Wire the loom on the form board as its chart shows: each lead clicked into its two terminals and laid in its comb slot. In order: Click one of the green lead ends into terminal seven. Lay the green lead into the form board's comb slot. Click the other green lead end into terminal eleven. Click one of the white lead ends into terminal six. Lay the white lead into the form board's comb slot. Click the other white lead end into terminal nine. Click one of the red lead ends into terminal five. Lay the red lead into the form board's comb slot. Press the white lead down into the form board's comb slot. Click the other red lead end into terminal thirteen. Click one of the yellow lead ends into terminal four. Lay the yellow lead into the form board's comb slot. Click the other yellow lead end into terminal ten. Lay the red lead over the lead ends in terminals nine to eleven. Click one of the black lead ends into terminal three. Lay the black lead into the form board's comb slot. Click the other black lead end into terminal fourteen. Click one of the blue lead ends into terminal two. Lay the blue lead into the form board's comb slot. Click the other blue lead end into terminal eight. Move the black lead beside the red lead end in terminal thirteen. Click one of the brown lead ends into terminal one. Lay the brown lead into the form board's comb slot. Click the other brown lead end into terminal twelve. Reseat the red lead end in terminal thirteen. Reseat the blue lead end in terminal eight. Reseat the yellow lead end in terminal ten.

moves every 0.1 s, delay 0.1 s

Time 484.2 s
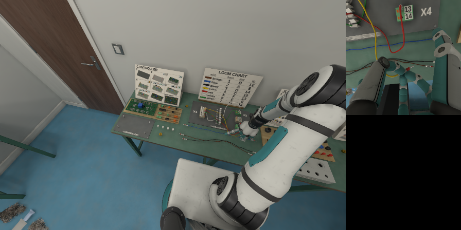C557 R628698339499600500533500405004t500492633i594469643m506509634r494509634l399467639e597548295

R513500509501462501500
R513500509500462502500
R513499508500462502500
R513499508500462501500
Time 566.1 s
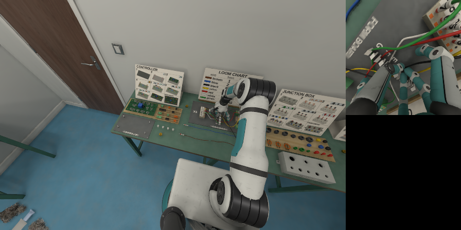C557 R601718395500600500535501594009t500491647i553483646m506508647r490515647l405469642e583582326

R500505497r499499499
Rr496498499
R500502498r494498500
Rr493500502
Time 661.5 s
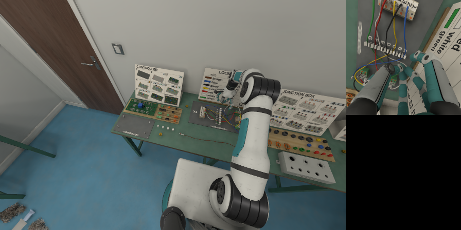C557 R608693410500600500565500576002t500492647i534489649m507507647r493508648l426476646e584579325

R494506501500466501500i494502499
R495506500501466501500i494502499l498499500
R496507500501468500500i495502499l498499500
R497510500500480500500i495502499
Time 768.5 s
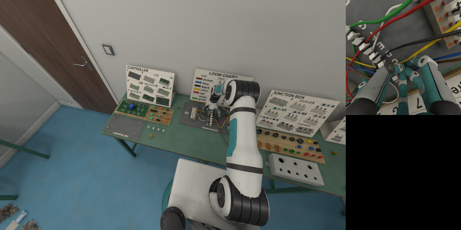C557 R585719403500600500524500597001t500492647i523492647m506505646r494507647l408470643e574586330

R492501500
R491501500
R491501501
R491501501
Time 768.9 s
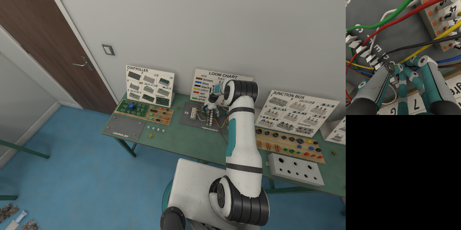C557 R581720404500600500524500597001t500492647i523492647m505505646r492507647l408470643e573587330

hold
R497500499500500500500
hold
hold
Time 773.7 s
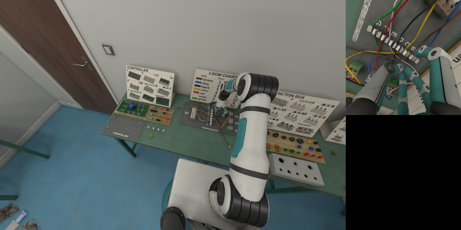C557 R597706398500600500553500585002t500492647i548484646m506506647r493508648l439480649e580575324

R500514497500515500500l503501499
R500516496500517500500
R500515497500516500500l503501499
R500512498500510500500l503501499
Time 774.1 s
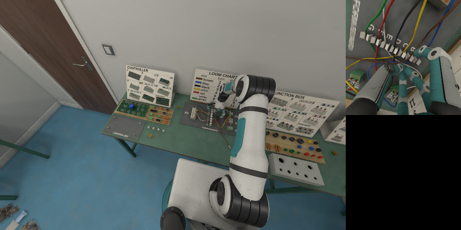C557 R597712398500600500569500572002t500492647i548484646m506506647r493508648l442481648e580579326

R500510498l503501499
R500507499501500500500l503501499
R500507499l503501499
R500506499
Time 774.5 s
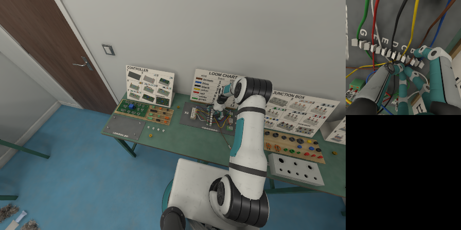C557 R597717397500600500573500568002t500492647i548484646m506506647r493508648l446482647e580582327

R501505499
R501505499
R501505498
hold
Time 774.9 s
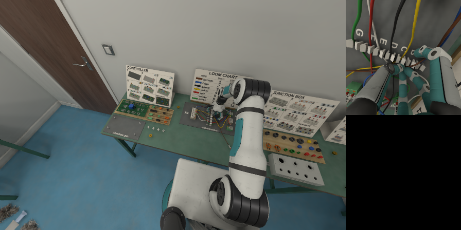C557 R597719398500600500573500568002t500492647i548484646m506506647r493507647l447483647e581583328

hold
hold
hold
hold
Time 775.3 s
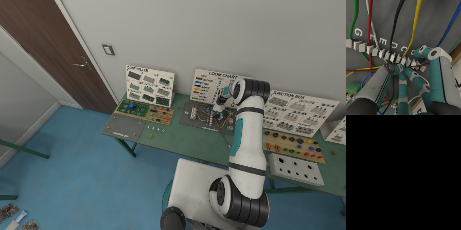C557 R597719398500600501573499568001t500492647i548484646m506506647r494507647l447483647e581583328

hold
hold
hold
R500499499500488500500
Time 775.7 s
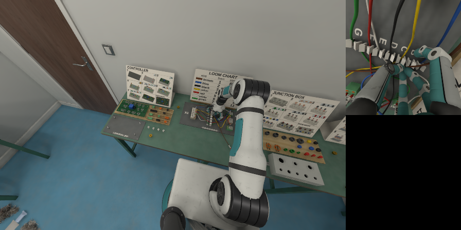C557 R597719398501600500573499568002t500492647i548484646m506506647r494507647l447483647e581583328

R500496499500479500500
R500494499500484501500
R500491499
R501489499500499500500
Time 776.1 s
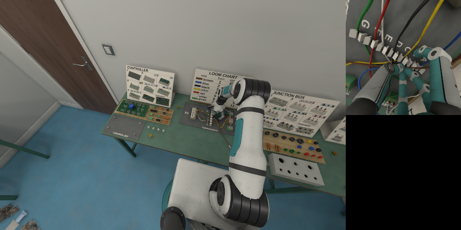C557 R597718397500600500558500582002t500492647i548484646m506507647r493507647l447483647e581582327

R501488499
R500483499
R500476499
R500472499
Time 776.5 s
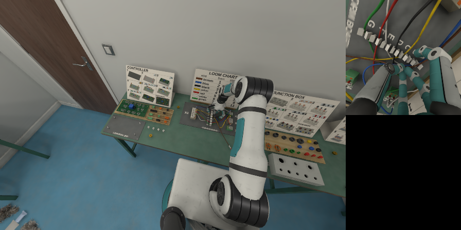C557 R597712398500600500558500582002t500492647i548484646m506507647r493507647l447483647e580577325

R500473499500502500500
R499481500500514500500
R498491501500528500500
R498496502500536501500
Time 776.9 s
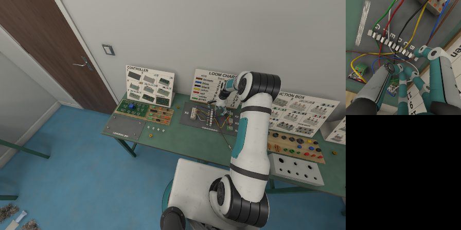C557 R596702398500600501569499573002t500492647i548484646m506507647r493507647l447483647e579572323

R498497502500539501500
R498497501500540500500
R498497501500540500500
R498497502500539500500
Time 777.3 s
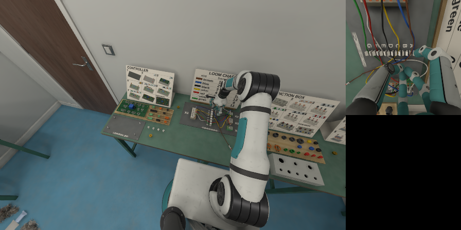C557 R595702399500600500597500523002t500492647i548484646m506507647r493507647l447483647e578572323

R498498502500539500500
R498498502500540500500
R498498501501537500500
R499498500501523500500
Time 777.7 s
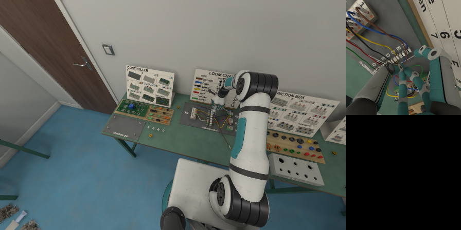C557 R594701401500600500591500459002t500492647i548484646m506507647r493507647l447483647e578573323

hold
hold
R501499499500500500500
hold
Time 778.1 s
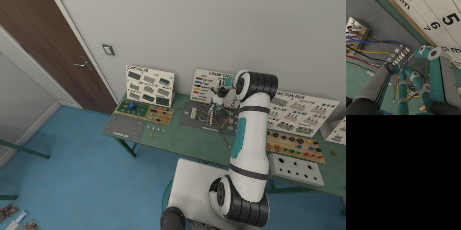C557 R594701401500600500588500453002t500492647i548484646m506507647r493507647l447483647e578573323

hold
R501499500500484500500
R500499501500467501500
R500499502500461501500
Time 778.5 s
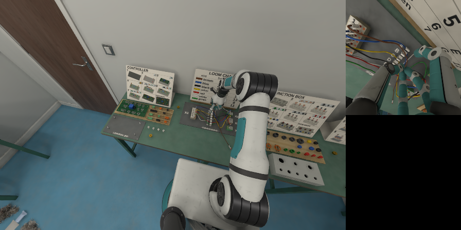C557 R594701401500600500595500468002t500492647i548484646m506507647r493507647l447483647e578573324

R500499502500461500500
R500499502500461500500
R499499501500461500500
R500499502500461500500
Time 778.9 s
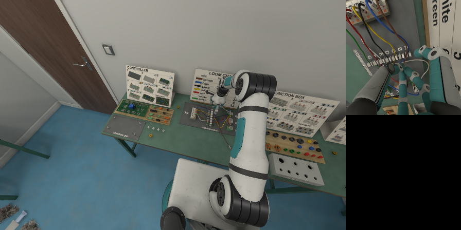C557 R593701402500600500597500525002t500492647i548484646m506507647r493507647l447483647e578574324

R500499502500461500500
R500499502500461500500
R500498502500463500500
R500498500500477500500
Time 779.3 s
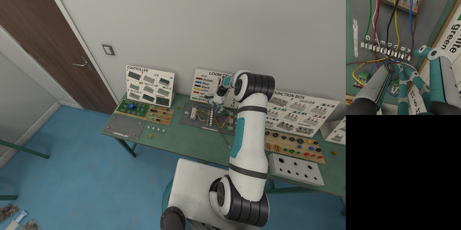C557 R593701404500600500567500574002t500492647i548484646m506507647r493507647l447483647e577575325

R500499499
hold
hold
R496506503501492500500
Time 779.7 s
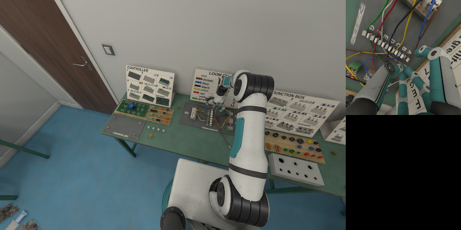C557 R593701404500600500556500583002t500492647i548484646m506507647r493507647l447483647e577575325

R491512507501484500500
R488516508500482500500
R489515508500483500500
R493513505500487500500
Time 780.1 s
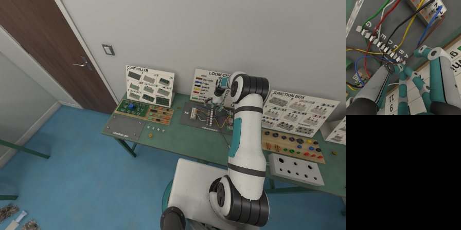C557 R588707408500600500535500594002t500492647i548484646m506507647r493507647l447483647e575582328

R496510502501492500500
R498509500501496501500
R500508499500498501500
R501508498500499500500
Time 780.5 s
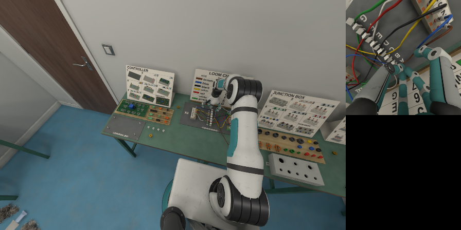C557 R587712408499600500527500596002t500492647i549484646m506507647r493507647l447483647e575585329

R501507497
R499506495
R499504493500499500500
R499502492
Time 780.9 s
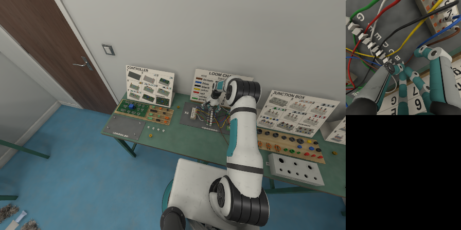C557 R587714407500600500526500596002t500492647i549484646m506507647r493507647l447483647e575586329

R499502492500499500500
R499503493
R499504493
R499505493
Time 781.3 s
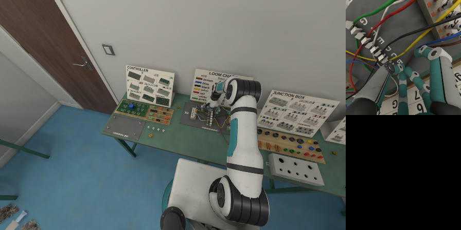C557 R586716405500600500525500597002t500492647i549484646m506507647r493507647l447483647e575585329

R499505494
R500505496
R500506496
R501506497
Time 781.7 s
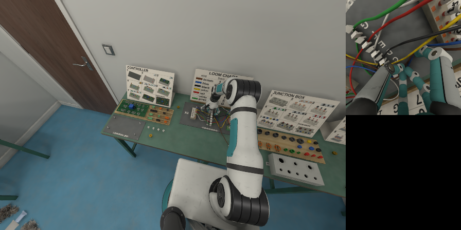C557 R586718403500600500525500597002t500492647i550484646m507507647r493507647l448483646e575585329

R501506497500499500500
hold
hold
hold
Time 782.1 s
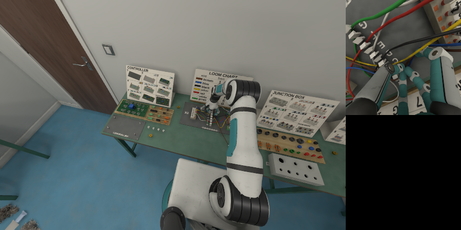C557 R586719403499600500524500597002t500492647i550485646m507507647r493507647l449484646e575586330

R501498498
R501493498
R501489499
R500484500
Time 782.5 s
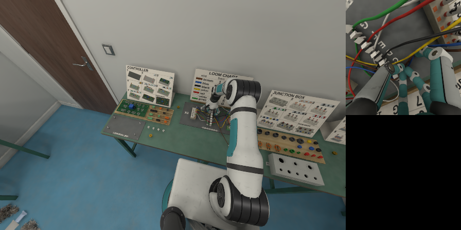C557 R586717403499600500524500597002t500492647i549484646m507507647r493507647l448483647e575584329

R500477500
R501471500
R502466500
R502465499500503500500
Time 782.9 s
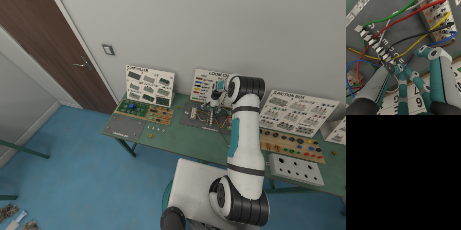C557 R586705403500600500524500597002t500492647i549484646m507507647r493507647l448483647e574577326

R504471498500515500500
R506480496500529500500
R508486495500538500500
R508488495500539501500
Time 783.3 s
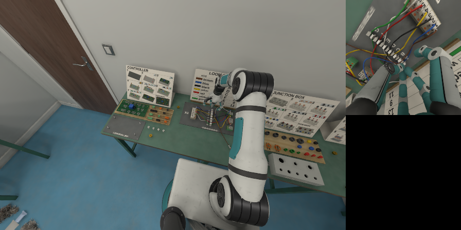C557 R587696403500600501551499586002t500492647i549484646m507507647r493507647l448483647e575570323

R506492496500525501500
R503496497500509500500
hold
hold
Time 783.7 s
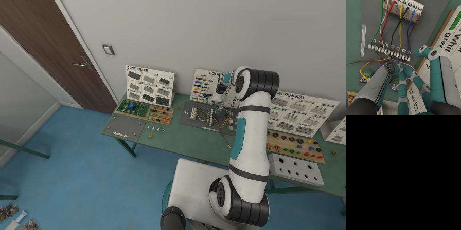C557 R589694402500600500575500566002t500492647i549484646m507507647r493507647l448483647e575569322

Rt500496500l492498500
hold
Rt500496500l492498500
Rt500496499l492497500
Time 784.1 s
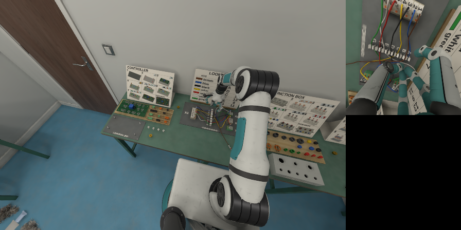C557 R589694402500600500575500567005t500488647i549484646m507507647r493507647l441481647e575569322

Rt500496499l492497499
Rt500496499l492497499
Rt500496499
Rt500495499l496499500
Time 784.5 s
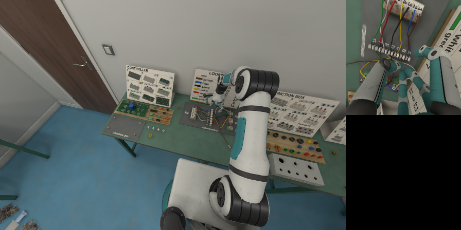C557 R589694402500600500574500567008t500483645i549484646m507507647r493507647l432478646e575569322

Rt500493500l497499500
Rt500492502
Rl497499500
hold
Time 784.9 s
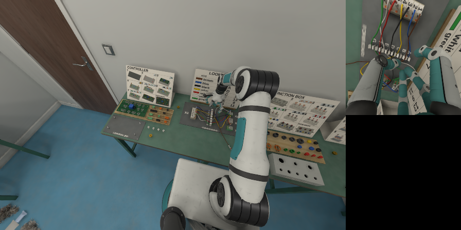C557 R589694402500600500574500567013t500475646i549484646m507507647r493507647l429477646e575569322

R501500499500503500500l498499500
R504502501500518500500l498499500
R508504503500533500500l498499500
R510505504500540500500l498499500
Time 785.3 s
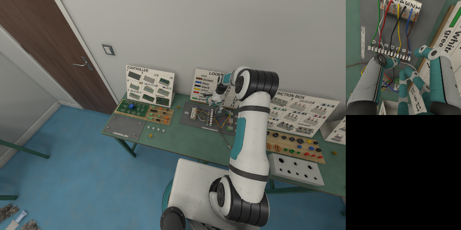C557 R590695403500600500589500546014t500474647i549484646m507507647r493507647l426476646e576571323

R510505504500542500500l498499500
R508506503500542500500l498500500
R508506503500541500500l498500500
R507510502500532500500l498500500
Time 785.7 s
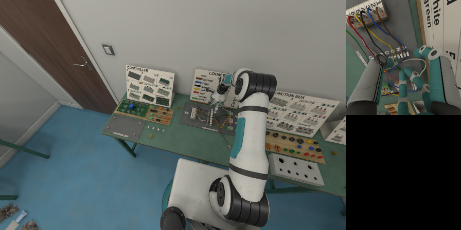C557 R594698405500600500599500486014t500474647i549484646m507507647r493507647l424475646e578575324

R506514501500522500500l498499500
R504519500500511500500l498499500
R502520499l498499500
R500513499501500500500l498499500
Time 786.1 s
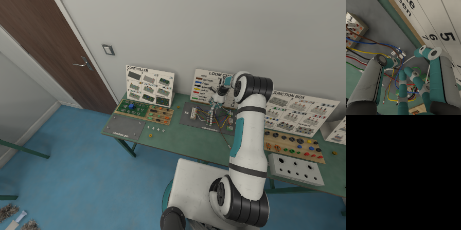C557 R595706405500600499594500466014t500474647i549484646m507507647r493507647l421474646e579581327

R500503499l498499500
Rl498499500
Rl497499500
Rt500505501i508498500m501504501r499503501l504502501
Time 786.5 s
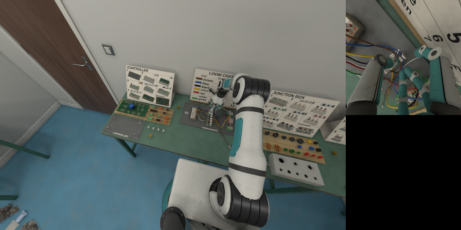C557 R595707405500600500594500466014t500474647i549484646m507507647r493507647l418473646e579581327

Rl508503502
Rt500505500i508498500r499503500l508503502
Rt500506500i508497500m502503500r498503500l508503502
Rt500506499i508497500m502503500r498503500l508503502
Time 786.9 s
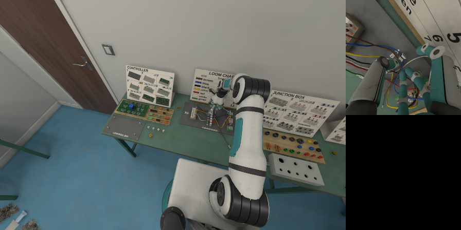C557 R595707405500600500594500466015t500480648i558481647m508511648r492511648l426476648e579581327

Rt500506499i508497500m501502500r498503500l508502501
Ri508497499m500500499r498503500l507502501
Ri507498499m499499499r498503500l506502500
Ri505498500r498503500l505502500
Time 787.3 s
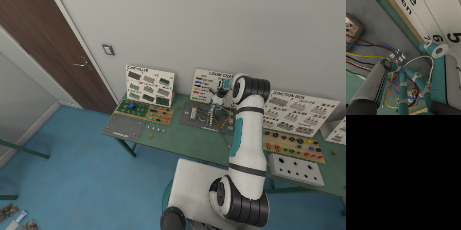C557 R595707405500600500594500466015t500486647i567478646m509512647r490514648l434479649e579581327

Ri504499500r499501499l504501500
Ri503499500r500500499l504501500
Ri503499500
Ri503499500l503501499
R501500497500499500500i503499500
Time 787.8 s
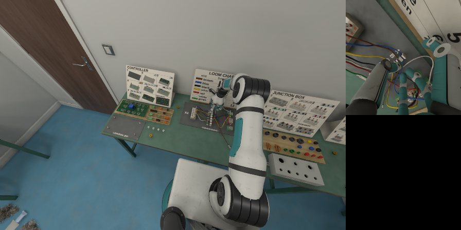C557 R595707405500600500594500466015t500486647i573476646m508511647r489515647l441481649e579581327

R503502489500492500500i503499500l502501499
R506504481500484500500l503501499
R507505476500481500500i503499500
R506505477500482500500l503501499
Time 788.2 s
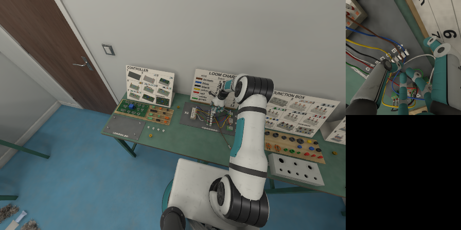C557 R597709399500600500599500484015t500486647i576475646m508511647r489515647l444482648e580578325

R504503485500489500500i503499500l503501499
R502500494500496500500i503499500l503501499
hold
Ri503499500
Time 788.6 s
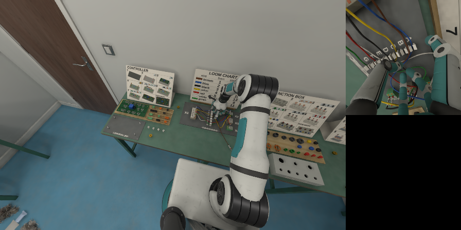C557 R598710395500600500600500495015t500486647i580474646m508511647r489515647l447483647e581576324

R500500499500500501500i503499500
R501504497499501506500i503499499
R502508496497501511500i503499499
R502509496497501512500i503499499
R502508497498501510500
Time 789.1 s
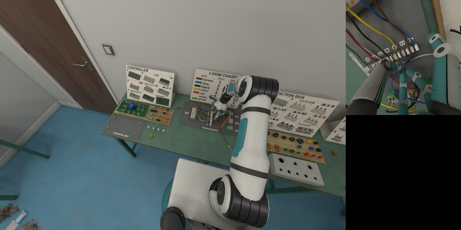C557 R598713394488599496599512493015t500486647i585472645m508511647r489515647l447483647e585581325

R501507497i502499500
R500506498i502499500
R500505499i502499500
R500506499i503499499
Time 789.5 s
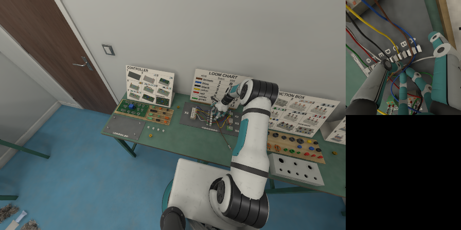C557 R598716394483599496598516493015t500486647i587471645m508511647r489515647l447483647e587584326

R501506499i504499499
R500505499
R500503499
hold
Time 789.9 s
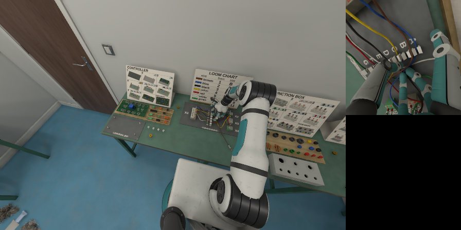C557 R598718394484599496598516493014t500486647i592470644m508511647r489514646l447483647e587586327

hold
R500501498501500497500
R499501498502500494500
R498501499501500495500
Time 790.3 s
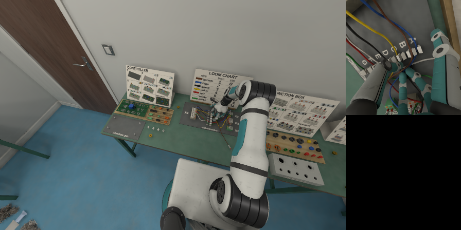C557 R598719394488599497599512493014t500486647i592470644m508511647r489513646l447483647e585584327

hold
hold
R500500499
Rt500505500m498497500
hold
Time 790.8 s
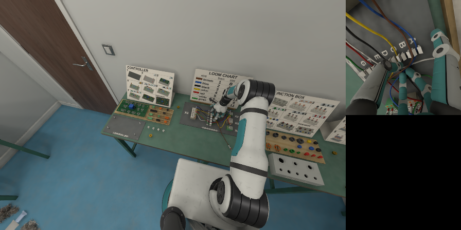C557 R598719394490599497599510493014t500486647i592470644m508511647r489514646l447483647e585584327

Rt500505500
Rm498497500
hold
hold
